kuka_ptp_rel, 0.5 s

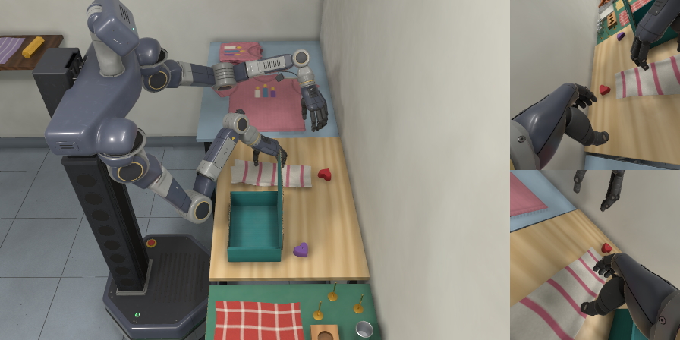R joints -24 35 -29 88 -8 -91 41, 472 98 79, -1 1 -100, 99 16 -1, 71, tips 15 4 125, 21 90 125, 4 90 125, -12 90 122, -28 91 109. L joints 32 69 -45 44 80 -86 -67, 633 246 141, 2 -6 -100, -38 92 -6, 67, tips 15 -6 125, 21 -88 126, 4 -87 126, -12 -88 121, -28 -90 109. Torso joints 547. Base. Camera 427 -1057 1178, 0 71 -70, 100 -1 -1

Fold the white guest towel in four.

R: PTP_REL {A1 -2.57, A2 4.25, A3 -0.61, A4 -6.23, A5 -3.29, A6 -3.18, A7 10.44}
R: GRIP(70.4)
L: PTP_REL {A1 1.20, A2 1.62, A3 1.31, A4 -2.59, A5 -0.11, A6 0.17, A7 -0.18}
SET_torso({t1 1.0})
